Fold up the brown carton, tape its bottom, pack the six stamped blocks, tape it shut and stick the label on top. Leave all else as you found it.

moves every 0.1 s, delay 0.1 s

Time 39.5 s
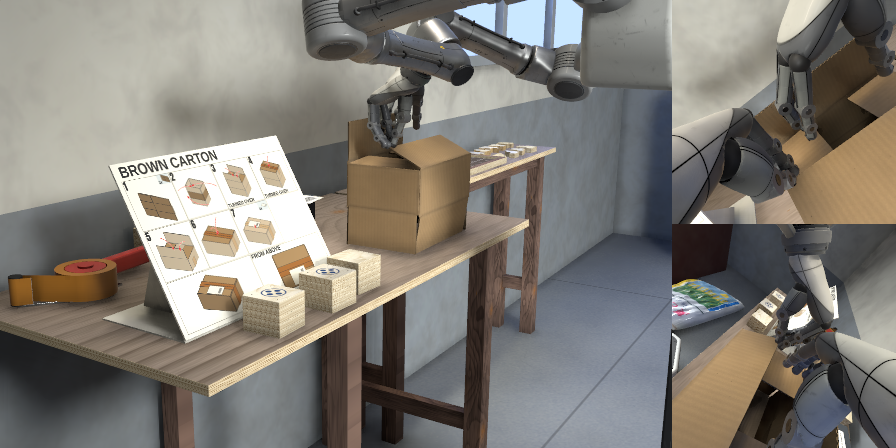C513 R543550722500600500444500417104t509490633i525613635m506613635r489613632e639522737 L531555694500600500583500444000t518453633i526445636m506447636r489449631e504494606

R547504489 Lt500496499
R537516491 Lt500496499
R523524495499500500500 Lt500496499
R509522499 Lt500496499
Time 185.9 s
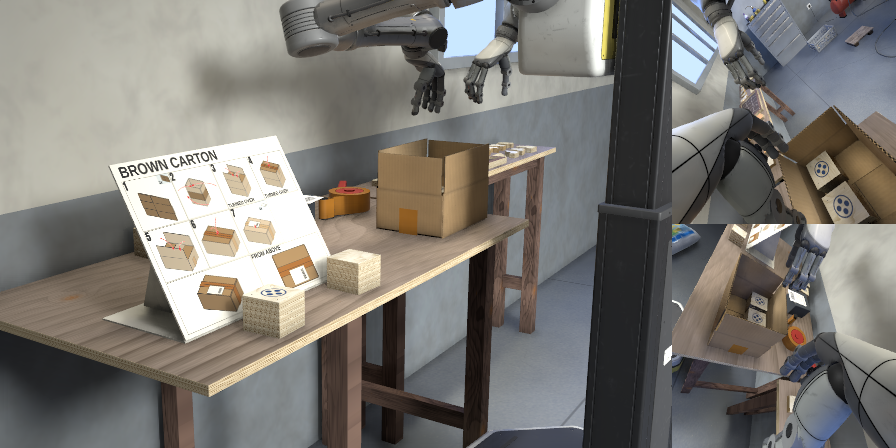C513 R605542818506598517413513452077t511504634i525598636m506597636r488598631e705507803 L556543758489599506446500416074t511495634i525404636m506404635r488403631e490496666

L500488499
hold
hold
hold
B500502502
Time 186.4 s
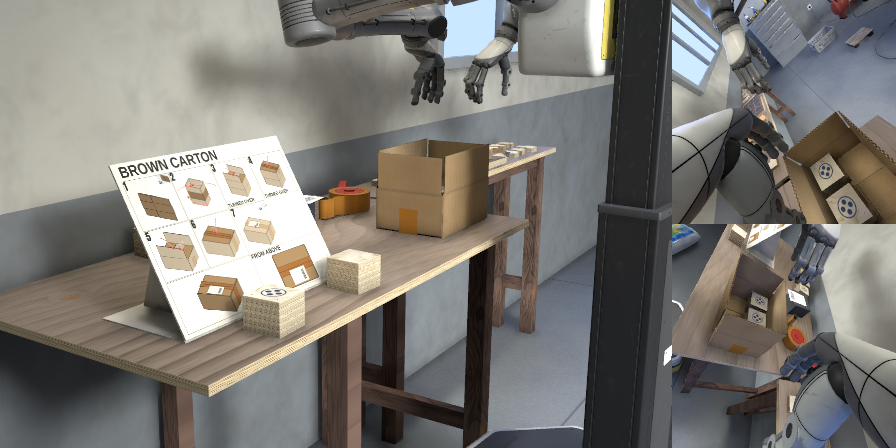C513 R605542818506598517413514452077t511504634i525598636m506597636r488598631e705507803 L556539758489599506446499416074t511495634i525404636m506404635r488403631e489491667

L501499498 B500510509
B501522521
B501535532
B501545542
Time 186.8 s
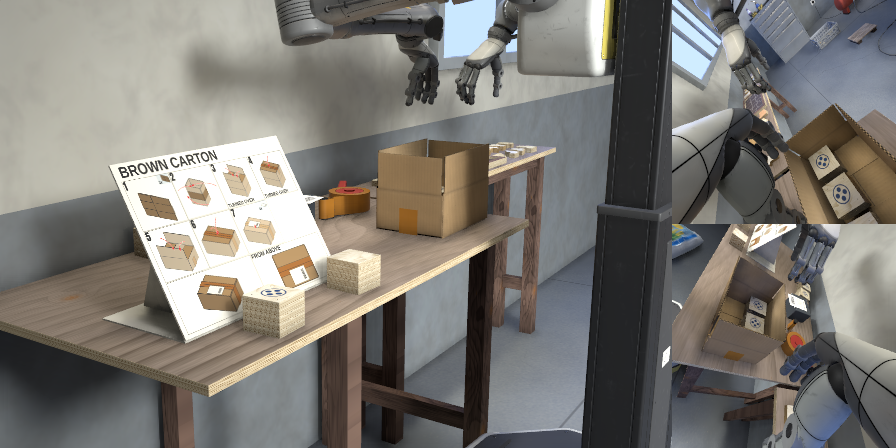C513 R596542813505599516415513448077t511504634i525598636m506597636r488598631e698507801 L549539751488599505450499413074t511495634i525404636m506404635r488403631e486491659

B500554550
B500561556
B500565560
B499566562
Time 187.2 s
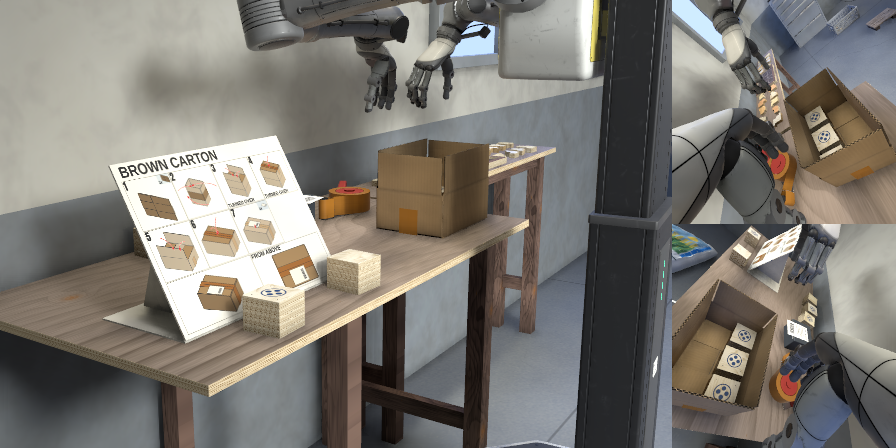C513 R559542786503598518424514436077t511504634i525598636m506597635r488598631e665507792 L522539717488599504464499407074t511495634i525404636m506404635r488403631e476491621

B499565561
B500561558
B500555552
B500546543
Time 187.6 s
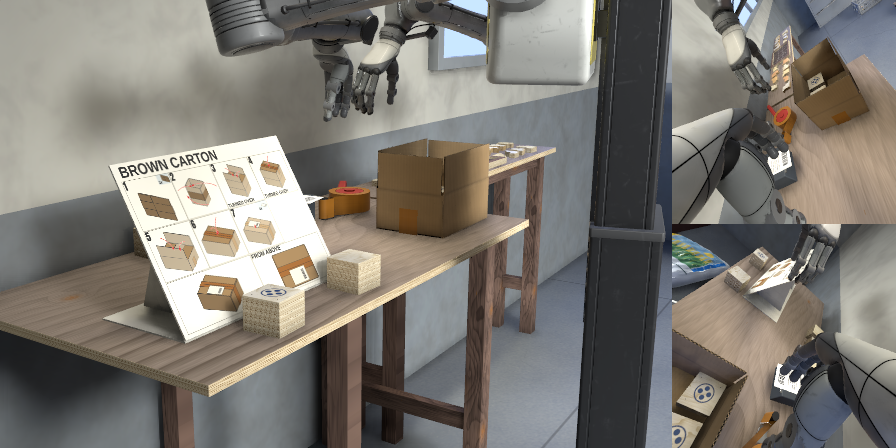C513 R524541749500598518437514424077t511504634i525598636m506597635r488598631e627507774 L500539675488599502481500402074t511495634i525404636m506404635r488403631e471491572

B501536534
B501524523
B500512511
hold
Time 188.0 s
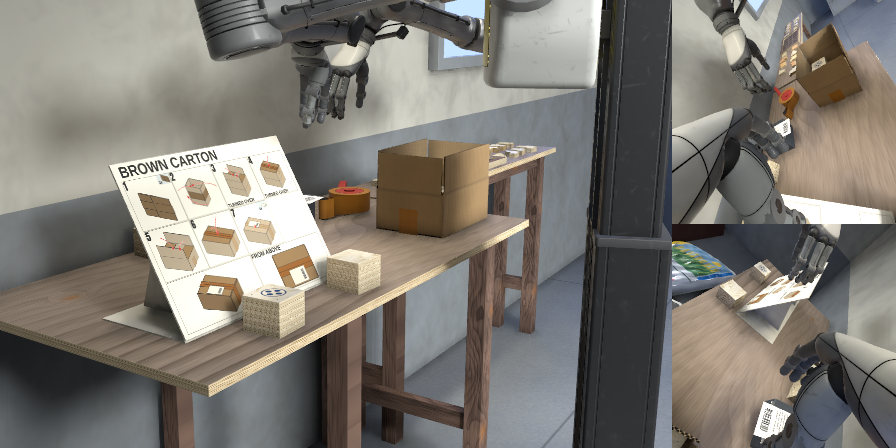C513 R509541728498598518444514418077t511504634i525598636m506597635r488598631e606507760 L492539652488599501489500401074t511495634i525404636m506404635r488403631e472492544

hold
hold
hold
hold
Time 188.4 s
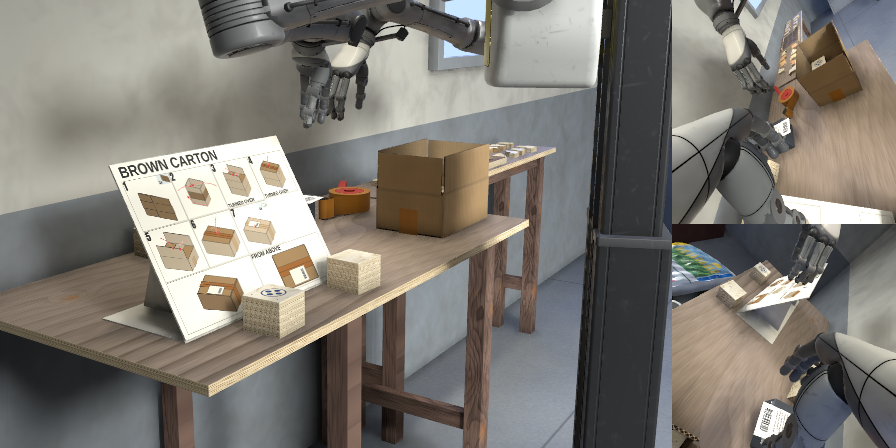C513 R510542730498598517444513418077t511504634i525598636m506597636r488598631e605507759 L492539654488599500489499401074t511495634i525404636m506404635r488403631e473492542

hold
hold
hold
R495503499500504500500t500498500i500503500m500503500r500503500 L500505490499501500500t500502500i500497500m500497500r500497500
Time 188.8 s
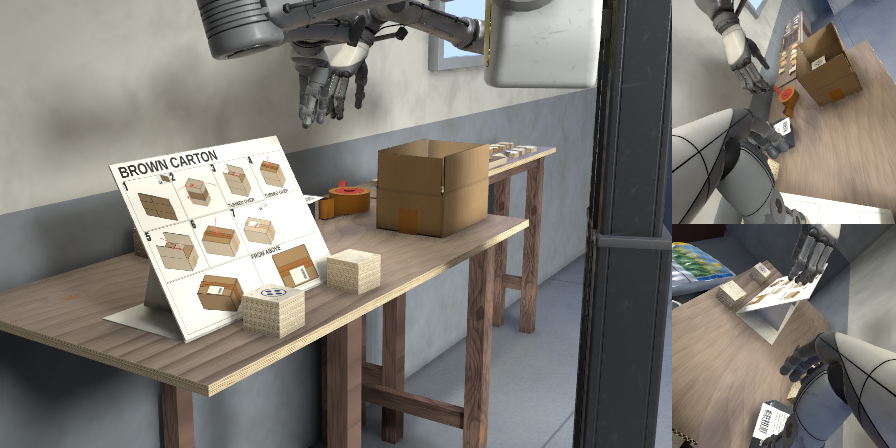C513 R509542729498598518444514418077t511504634i525598636m506597635r488598631e605507759 L492539653488599501489499401074t511495634i525404636m506404635r488403631e473492542

R488506497500508499500t499494500i500506500m500506500r500506500 L497511478498503500500t499506500i500493500m500494500r500494500
R480510495499513499500t499493500i500507500m500508500r500507500 L494519465497505500500t499509500i500491500m500491500r500491500
R475513494499517499500 L493524456496506499500
R473515494499518499500 L494526453495507499500
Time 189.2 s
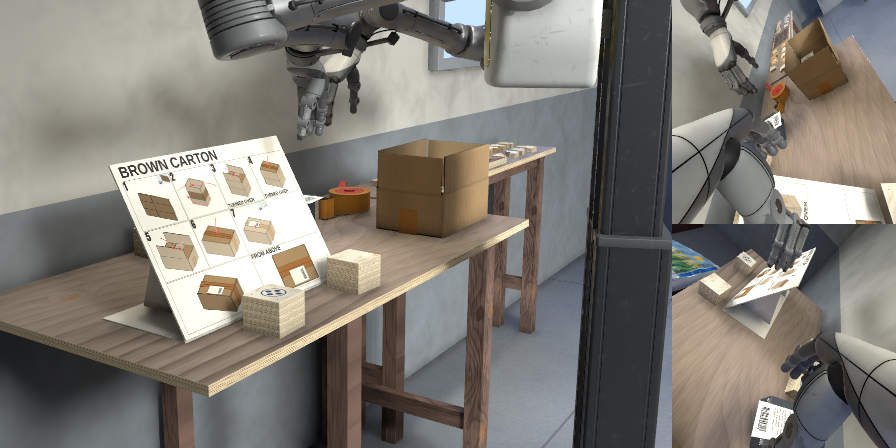C513 R503545728502599516433514427090t510498634i525604636m506604636r488605631e601510759 L490545643488599498484496401090t510502634i525396636m506396635r488396632e474492535

R473515495500518499500 L494526453495507499500
R473516497500519499500 L494526454495507499500
R473516496499519499500 L494527454494507499500
R472516495499519500500 L493526453494507500500
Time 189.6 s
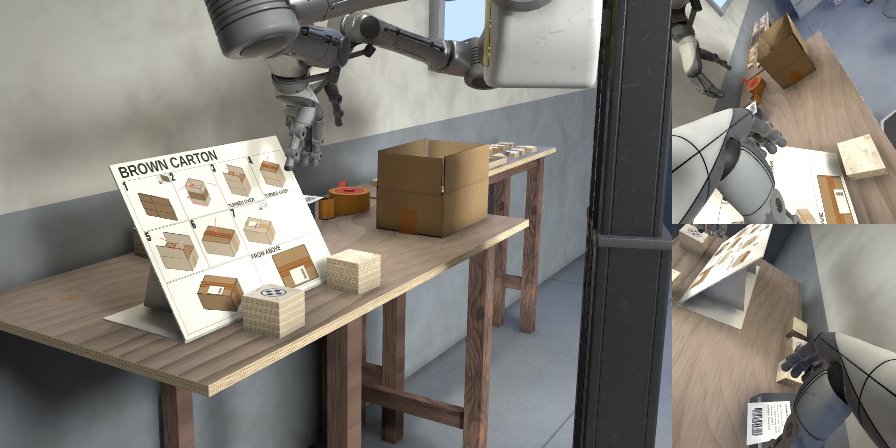C513 R492553727510599514416515448093t510497634i525605636m506606636r488606631e591518755 L488556623489599492474490404093t510504634i525395636m506395635r488394632e479490518

R472516495500518500500e473524482 L493526453495506500500
R473516496500518499500 L493527453495506499500
R473516496500519499500 L493526453495507499500
R473516496500519499500 L493526453494507500500
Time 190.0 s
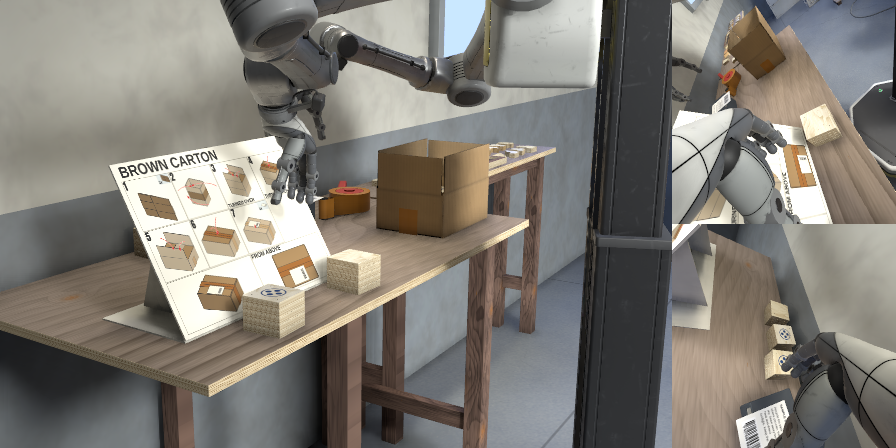C513 R480560725515598509405517472093t510497634i525605636m506606636r488606631e580527748 L484568603488598486464483408093t510504634i525395636m506394635r488394631e485486506

R473516496499519499500 L494527454494507500500
R473516496499519499500 L494527454495506499500e508492487
R473516496500518499500 L494525456495506499500
R473516497500518499500 L494520463496505500500
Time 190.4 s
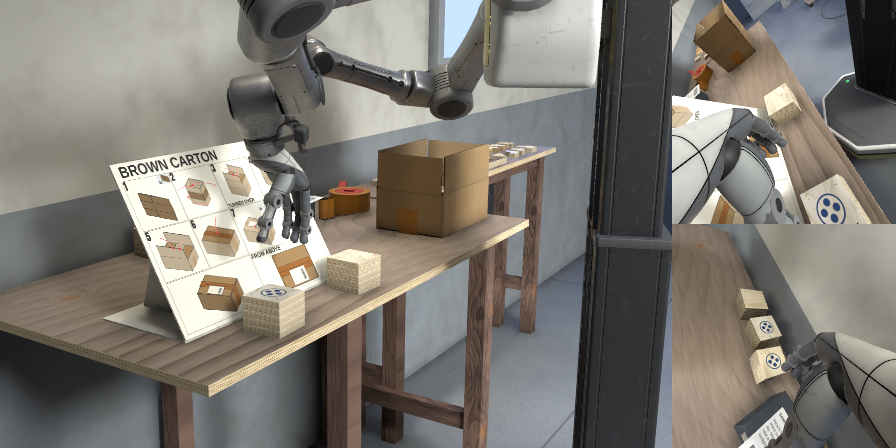C513 R468567723519598502402519499093t510497634i525605636m506606636r488606631e568533740 L481580583487597480455477414093t510504634i525395636m506394635r488394631e490483498

R473517497500519499500 L497514474497504500500
R473516497500519500500 L499507487
R474516496500519500500 L501502496
R474517497500519499500 L501499500499500500500
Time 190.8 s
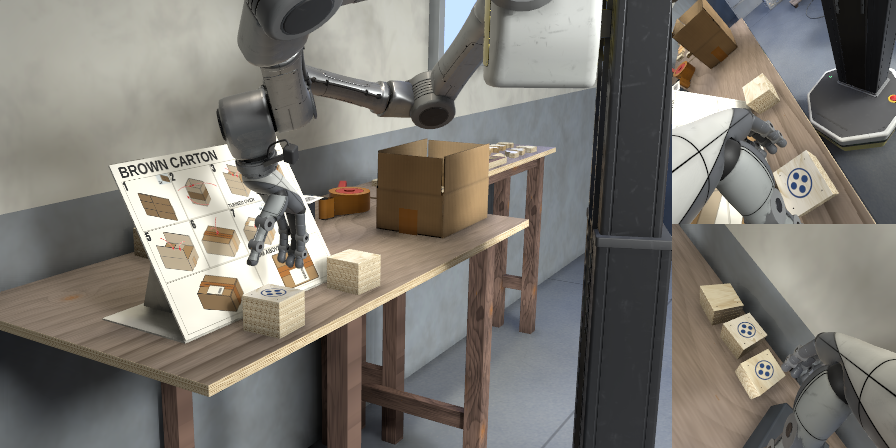C513 R456574721521598495406522525093t510497634i525605636m506606636r488606631e557537731 L480585573487597478451474417093t510504634i525395636m506394635r488394631e492482494

R474517497500519499500
R473516497499518499500
R475515497499518499500
R480512498500515500500
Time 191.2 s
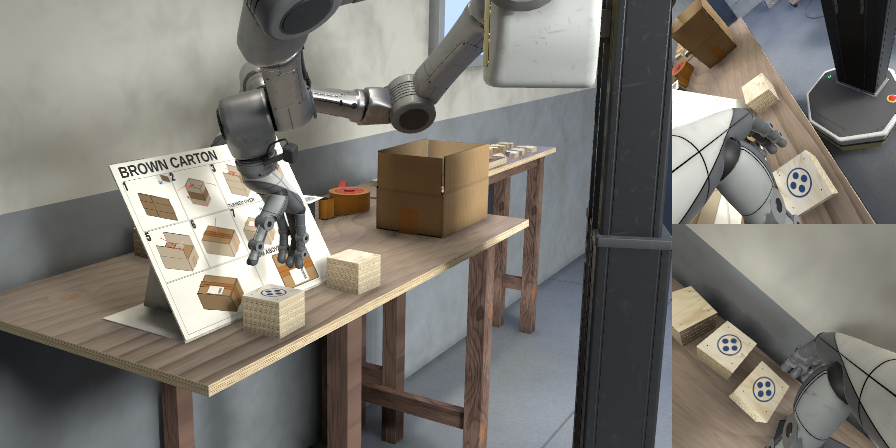C513 R444582720522597487417525549093t510497634i525605636m506606636r488606631e544538721 L480585573487596477451474417093t510504634i525395636m506394635r488394631e492482495

R486509498501511500500
R493505499
hold
hold
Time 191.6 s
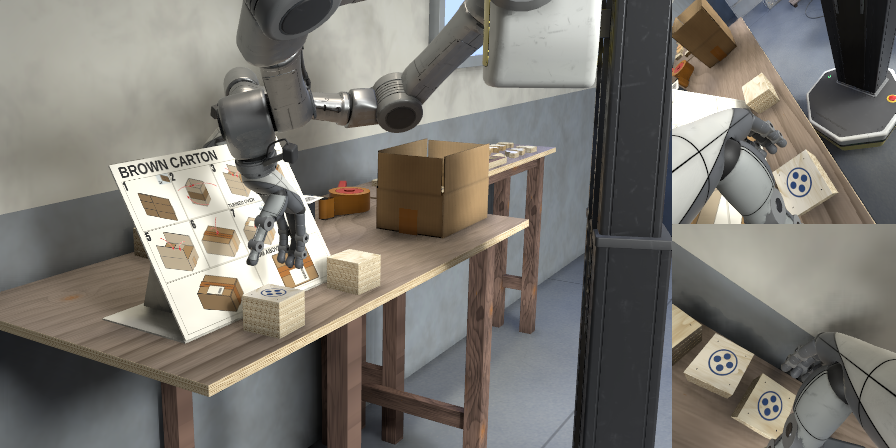C513 R439585719521597485424526560093t510497634i525605636m506606636r488606631e537537714 L480585573487596477451474417093t510504634i525395636m506394635r488394631e492482495

hold
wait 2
R501500501 L501500501
hold
L502499501
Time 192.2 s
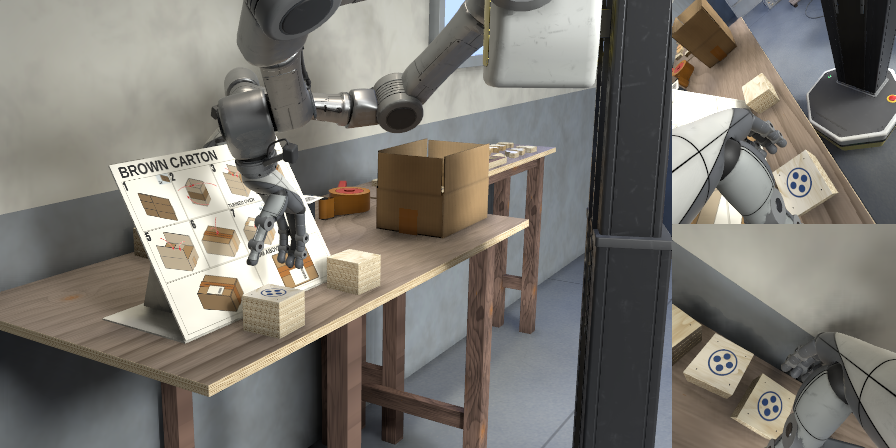C513 R439585719521597485424525560093t510497634i525605636m506606636r488606631e537537714 L480585573487596477451474417093t510504634i525395636m506394635r488394631e492482495

hold
hold
R501504500499500500500 L501505500
R501510501 L501512500
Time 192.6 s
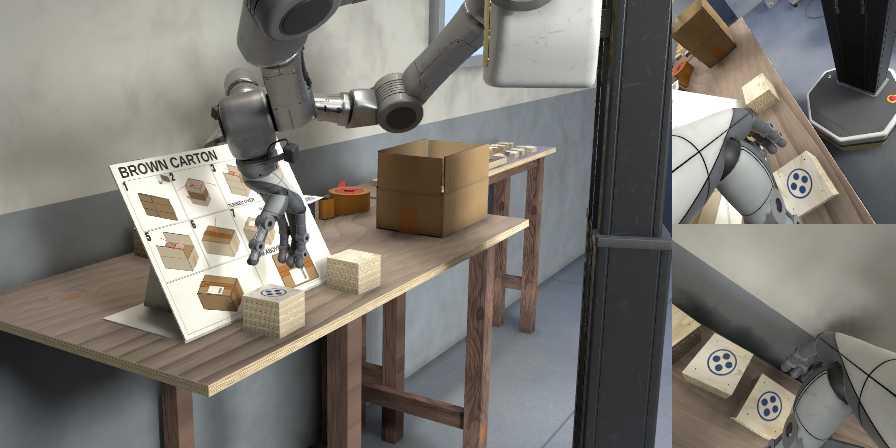C513 R439585719521597485424525560093t510497634i525605636m506606636r488606631e537537714 L480585573487596477451474417093t510504634i525395636m506394635r488394631e492482495

R501518501499499501500 L502519501
R500523500 L502523501
R501526500 L501526501
R501525500 L501526500
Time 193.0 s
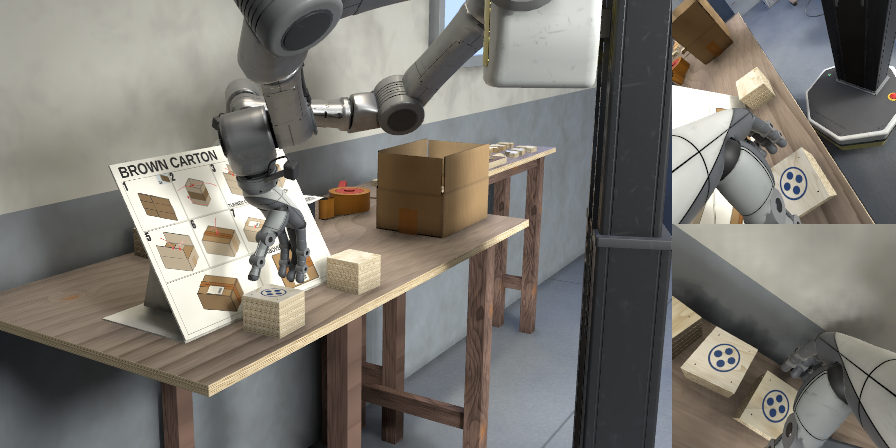C513 R439593719521597484424526559093t510497634i525605636m506606636r488606631e537538712 L480593574487596477451474417093t510504634i525395636m506394635r488394631e491488497

R502520500 L502520500
R501513500 L502514500
R501506500 L501507500
R502501501500500500500 L502502500
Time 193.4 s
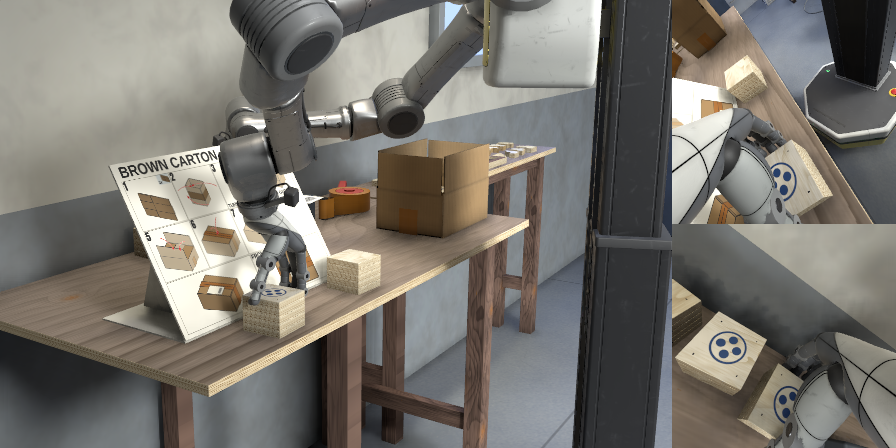C513 R438602719520597484424526559093t510497634i525605636m506606636r488606631e537539710 L480602574487596477451474417093t510504634i525395636m506394635r488394631e492494499

hold
R501499500
Rt500503500i500499500m500499500r500498500 Lt500498500i500501500m500502500r500501500
Rt501506500i500496500m500495500r500494500 Lt501495500i500504500m500506500r500505500
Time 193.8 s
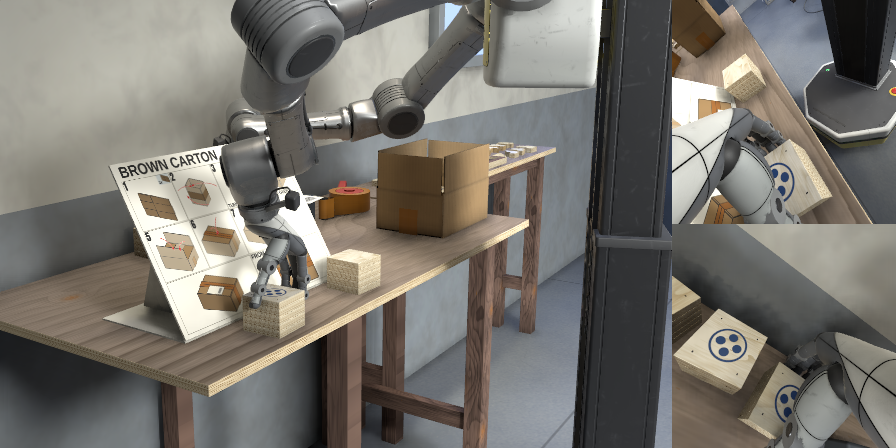C513 R439603719521597484424526559093t510497634i525605636m506606636r488606631e537540710 L480603574487596477451474417093t510504634i525395636m506395635r488394631e492495499

Rt501509500i500493500m500492500r500491500 Lt501492500i500508500m500509500r500508500
Rt502510500i500491500m500490500r500490500 Lt502490500i500509500m500510500r500510500
Rt501505500i500490500m500490500r500494500 Lt501495500i500510500m500505500r500510500
Rt500501500i500496500m500495500r500495500 Lt500502500i500504500m500505500r500505500
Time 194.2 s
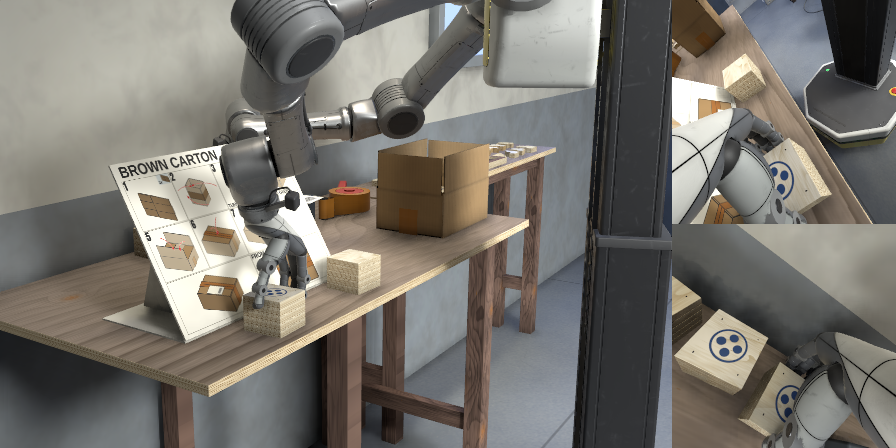C513 R439603719521597484424526559074t511506634i525596636m506596636r488595631e537540710 L480603574487596477451474417075t511495634i525404636m506405635r488404631e492495499

Rt500506501i500499500m500499500 Lt500498500i500499500m500501500r500504500
Rt501520499i500495500m500498499 Lt501485500i500503500m500503500
Rt502531497i499489500m500495499r500497500 Lt502473499i499511500m500505500
Rt502532496i499486500m500492499r500495500 Lt502468497i499516499m500508499r500504500
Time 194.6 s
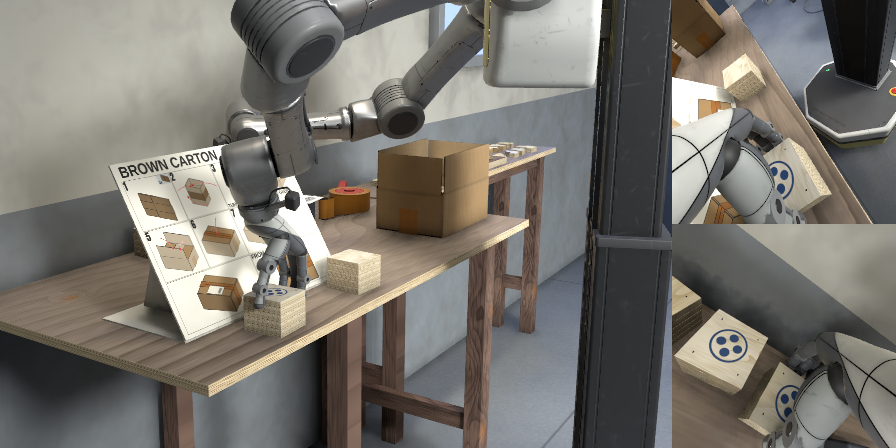C513 R439602719521597484423526559071t512508634i525595636m506596635r488594631e537540710 L480603574487596477451474417072t511494634i525405636m506406635r488407631e492495499

Rt502530496i499483499m500489499 Lt502471497m500509499r500505500
Rt502529496 Lt502470496i499517499m500511499
Rt501528496 Lt502470496
Rt501528497i499485500m500491499 Lt501471497
Rt501526497i499486500 Lt501472497m500510499
Rt501525497 Lt501473497i499515499
Rt501525497i499487499m500492499r500495500 Lt501473497m500509499
Rt501525497 Lt501474497
Rt501525497 Lt501474498
Rt501524498 Lt501475498i500514500
R501497501t501523498i500488500 L501498500t501475498
R501489501t500523498r501496500 L501489500t500475498
R501478500t500522498 L501478500t501474497i499514499
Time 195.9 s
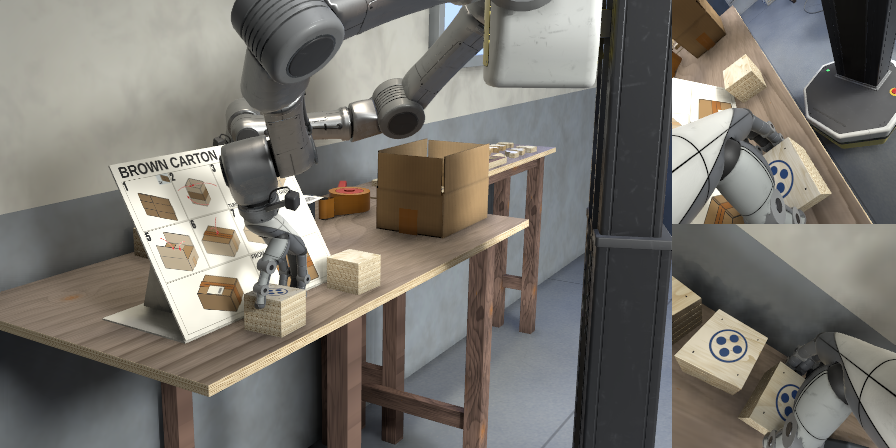C513 R439602719521597484423526559070t512509634i525595635m506595635r488594631e537540710 L480603574487597477451474417070t512492634i525406636m506406635r488407632e492494499

R501463500t500521498 L501464501t500474497i499514499
R502453499500499500500t500520498i499489500m500493499e497490513 L501453501t500475497
R504452498500496500500t500519498i499490500r500496500 L502450502t500476498i499513500e497466495
R506458497499493500500t500519498 L503452502t500478498i499512499m500508499
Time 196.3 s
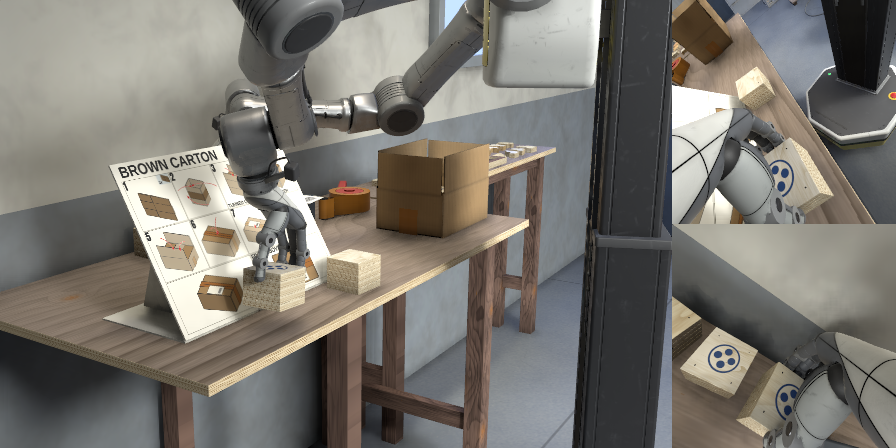C513 R439589719520597484423525559069t512510634i525594635m507595635r489594631e538538714 L480589574486596477451474417068t512491634i525407636m506407635r488407632e492486495

R508465495499489499500t500518499 L503452504t500478498m500507499
R511469492500485499500t500518499m500494500 L503452505t500478498
R513470491500483499500t500518499 L504452505t500479498i499511500r501504499
R514469490499483499500t500520498 L505451505t499480498
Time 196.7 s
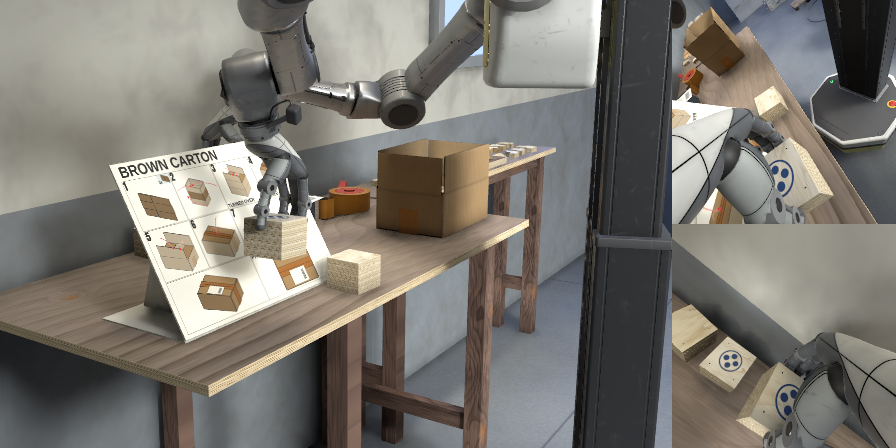C513 R442574717522597488415525547069t512510634i525594635m507595635r489594631e539535720 L481569575486596477451474417068t512491634i525407636m506407635r488407632e493472492

R514469491499483500500t500521498i499489500m500493499 L504451506t499480498
R514469491499482500500t500521498 L504451505t499480498
R514470491500482499500t500521498 L504451505t499480498r500505500e503470500
R513470490500483499500t500521498 L504451506t499479498e503471501
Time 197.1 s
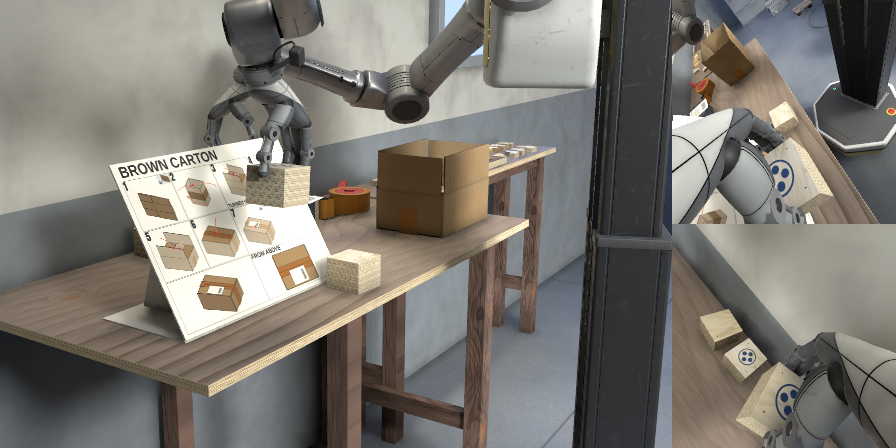C513 R447561713524597494406525524068t512510634i525594636m507595635r489594631e542533725 L482548577486596477451474417069t512491634i525407636m506407635r489408631e495460490

R513469490499483499500t500521498 L504451506t499479498e503472503
R514469491499483499500t500521498 L504454505t499479498
R514469491499483500500t500521498 L503462504t499479498
R513471491499483500500t500521498 L502473503t499479498
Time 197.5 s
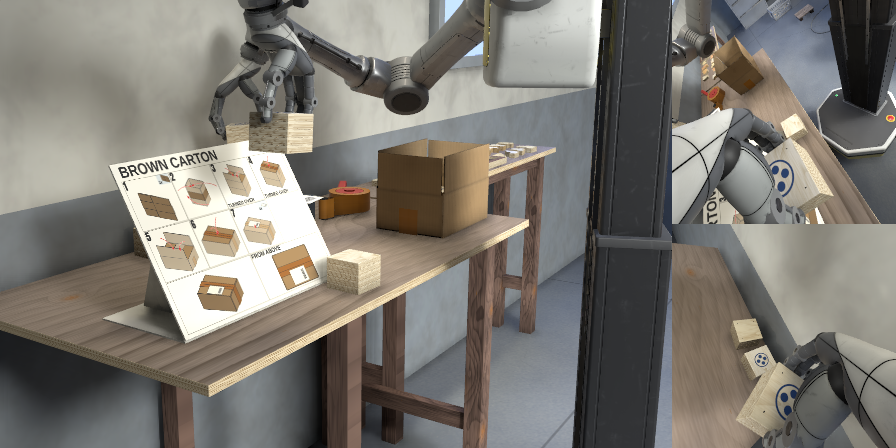C513 R453549710526597500403526500068t512510634i525594636m507594635r489594631e543528730 L484528579486596477451474417069t512491634i525407636m506407635r489408631e497448490

R510476493500486499500t500521498 L501486502t499479498
R507483494500491499500t500521498 L501495501t499479498
R504490497499495500500t500521498 Lt499479498
R502496499499498500500t500521498 L501499500t499479498
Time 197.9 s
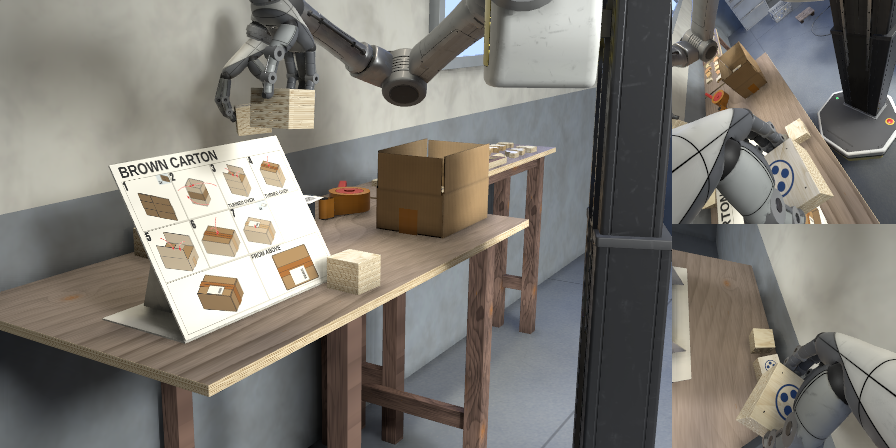C513 R457539707526597505405526481068t512510634i525594636m507594635r489594631e542524733 L484521580487596477451474417069t512491634i525407636m506407635r489408631e498445490

Rt500521498 Lt499479498
Rt500521498 Lt499479498
Rt500521498 Lt499479498
R501498500t500521498 Lt499479498 B500499496
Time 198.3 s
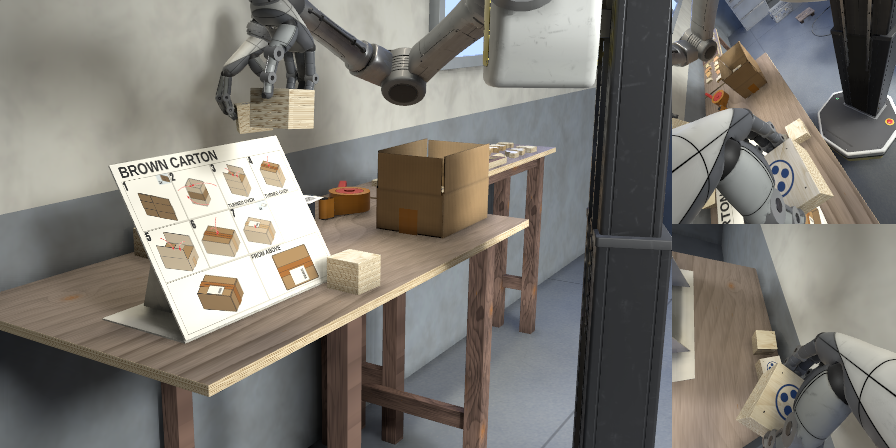C513 R457539707526597505406526479068t512510634i525594636m507595635r489594631e542524733 L484521580487596477451474417069t512491634i525407636m506407635r489408631e498445490

Rt500521498 Lt499479498 B501498487
Rt500521498 Lt499479498 B501497477
Rt500521498 Lt499479498 B501495468
Rt500521498 Lt499479498 B501493460
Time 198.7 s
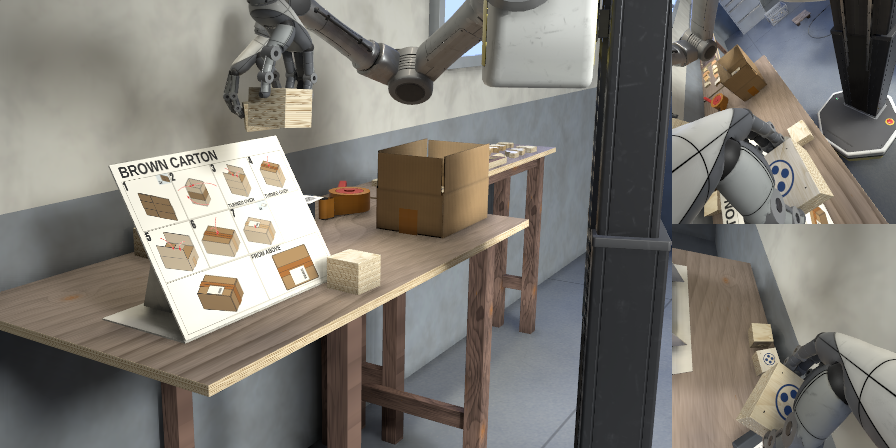C513 R462538714526597504405526483068t512510634i525594636m507595635r489594631e546524736 L483522586486596478447474419069t512492634i525407636m506407635r489408631e494445495

Rt500521498 Lt499479498 B502492451
Rt500521498 Lt499479498 B502491444
Rt500521498 Lt499479498 B502489437
Rt499521498 Lt499479498 B502488431
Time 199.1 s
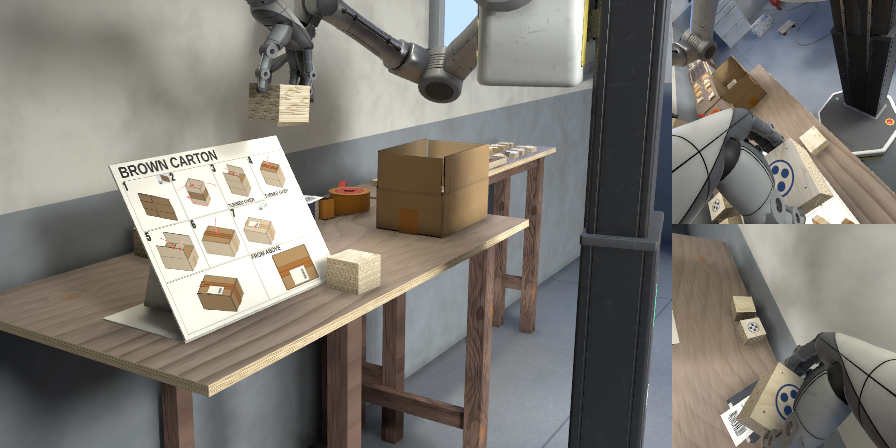C513 R480539737526597500403526498069t512510634i525594636m507595635r489594631e565524746 L481521608483596480436474428069t512491634i525407636m506407635r489408631e479445514

Rt499521498 Lt499479498 B502488425
Rt499521498 Lt499479498 B503487421
Rt499521498 Lt499479498 B503487419
Rt499521498 Lt499479498 B502486417
